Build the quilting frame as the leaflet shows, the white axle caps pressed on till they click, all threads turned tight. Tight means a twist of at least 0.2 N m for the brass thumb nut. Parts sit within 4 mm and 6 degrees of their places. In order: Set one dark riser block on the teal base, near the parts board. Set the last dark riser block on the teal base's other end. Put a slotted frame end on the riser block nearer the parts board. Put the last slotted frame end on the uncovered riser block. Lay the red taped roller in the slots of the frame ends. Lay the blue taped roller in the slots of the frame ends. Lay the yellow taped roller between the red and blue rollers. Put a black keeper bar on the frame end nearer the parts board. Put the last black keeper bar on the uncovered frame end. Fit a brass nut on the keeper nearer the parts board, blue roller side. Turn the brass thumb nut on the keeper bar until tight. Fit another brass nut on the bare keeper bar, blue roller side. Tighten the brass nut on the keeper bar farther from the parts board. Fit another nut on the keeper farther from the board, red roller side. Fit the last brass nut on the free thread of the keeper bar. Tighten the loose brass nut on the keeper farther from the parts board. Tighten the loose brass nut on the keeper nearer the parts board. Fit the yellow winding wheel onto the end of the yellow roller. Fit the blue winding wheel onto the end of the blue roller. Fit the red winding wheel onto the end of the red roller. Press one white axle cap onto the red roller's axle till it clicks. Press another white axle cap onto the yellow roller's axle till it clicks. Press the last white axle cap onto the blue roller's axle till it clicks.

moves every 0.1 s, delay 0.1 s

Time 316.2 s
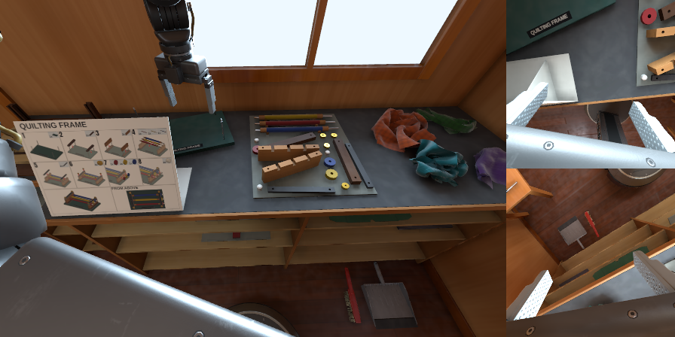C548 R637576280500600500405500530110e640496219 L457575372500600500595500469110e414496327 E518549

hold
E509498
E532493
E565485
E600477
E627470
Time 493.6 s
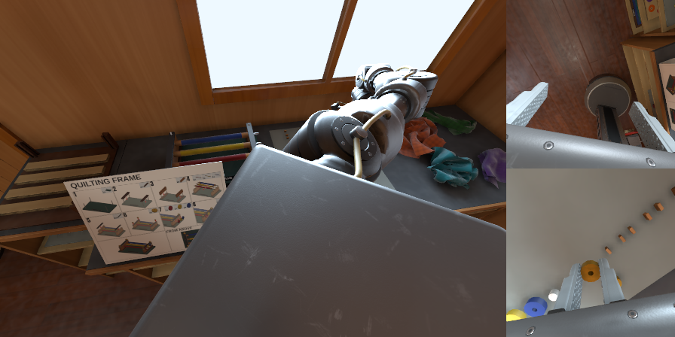C553 R599657413500600501535499594023e590567357 L353573209500600500544500590110e390496160 E436553

R444483507500485501500e494471511
R443486507500485501500e489479514
R444487507499485501500e483484517
R444488506500485500500e482487518
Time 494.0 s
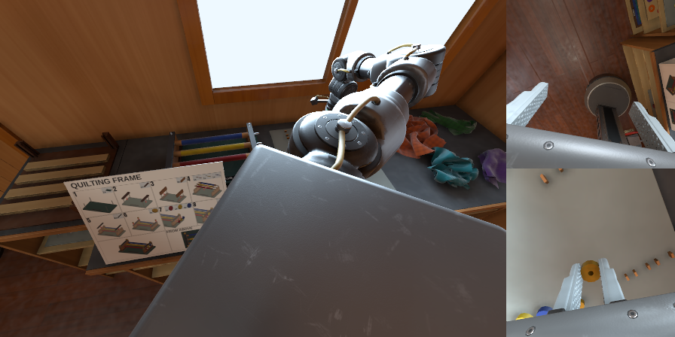C553 R574649415500600500513500599023e587554361 L353573209500600500544500590110e390496160 E436553

R444487507500485500500e479491517
R443488507500484500500e478499518
R444489508500484500500e475503519
R443490507500484500500e472502521
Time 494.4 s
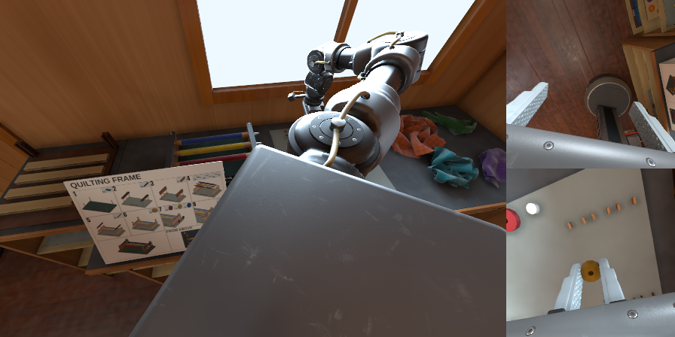C553 R555645418500600500494500600023e581552367 L353573209500600500544500590110e390495160 E436553

R443489508500485500500e468501521
R443491507500485500500
R443491507500485500500
R443492506499484500500
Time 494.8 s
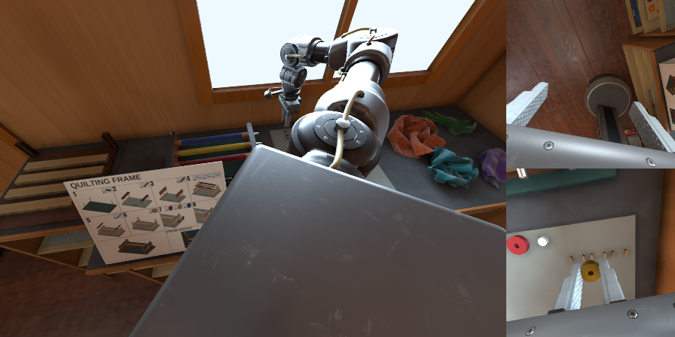C553 R532642421500600501473499596023e569553375 L353573209500600500544500590110e390496160 E436553

R443493507500484500500
R443496508500485501500
R446499507500485500500
R455501505500488500500
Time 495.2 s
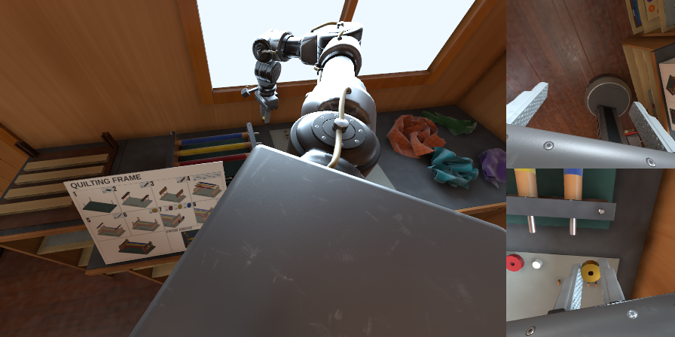C553 R510639424500600500453500588023e552552382 L353573209500600500544500590110e390495160 E436553

R468502504501491500500
R484501502
R495500501
hold
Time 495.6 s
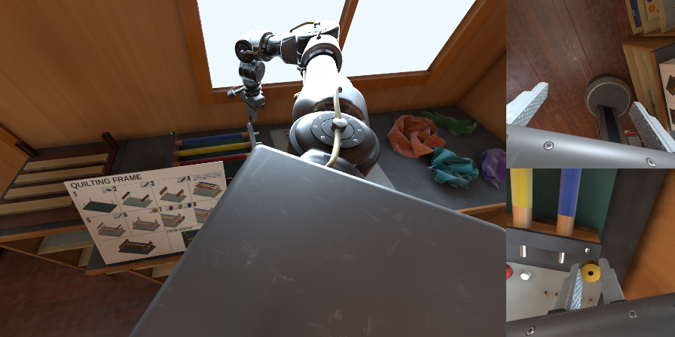C553 R498640425500600501444500583023e540552385 L353573209500600500544500590110e391495160 E436553

hold
hold
R496501497499499500500
R493503494
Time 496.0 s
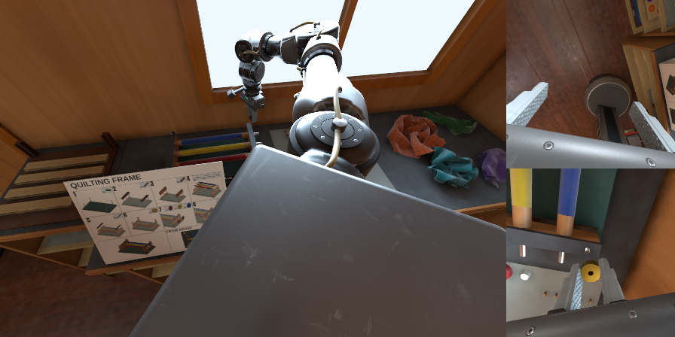C553 R498640425500600500444500583023e539553385 L353573209500600500544500590110e390496160 E436553

R492504493
R493503494
hold
R498501499
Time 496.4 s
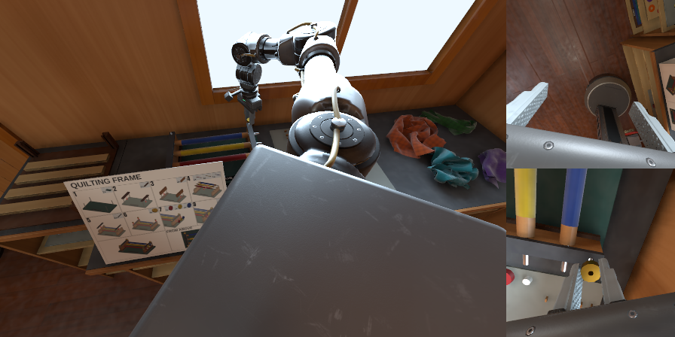C553 R495642423500600500443500582023e538553385 L353573209500600500544500590110e390496160 E436553

R500503500
R500505500
R500505499
R500505499
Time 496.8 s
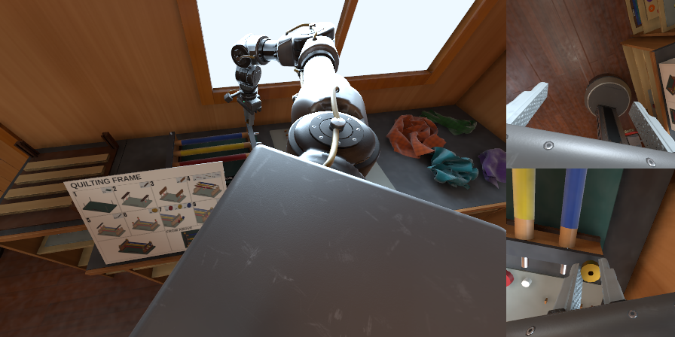C553 R495643423500600500443500582023e538553385 L353573209500600500544500590110e390496160 E436553

R500504500
hold
hold
hold
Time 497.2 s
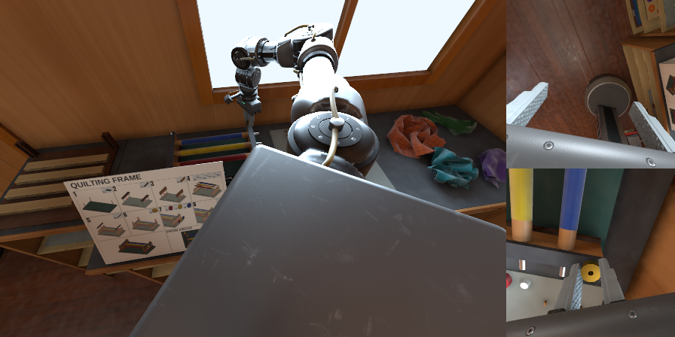C553 R495644423500600500443500582023e537554385 L353573209500600500544500590110e390496160 E436553

R500502500
R500504500
hold
R500502501500504500500
R500502501500523500500
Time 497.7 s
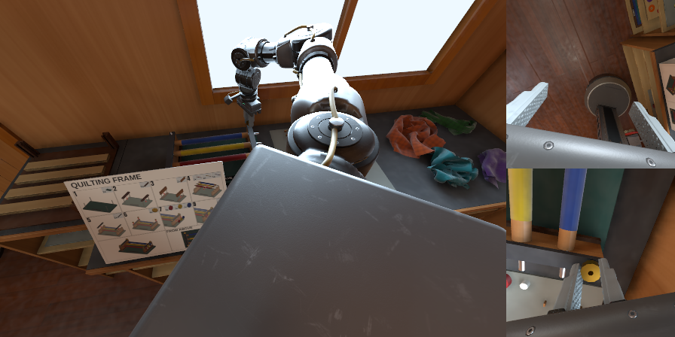C553 R495645423500600500444500583023e537554386 L353573209500600500544500590110e390496160 E436553

R500502501500544500500
R500502500500556500500
R501502500500559500500
R501502500500559500500
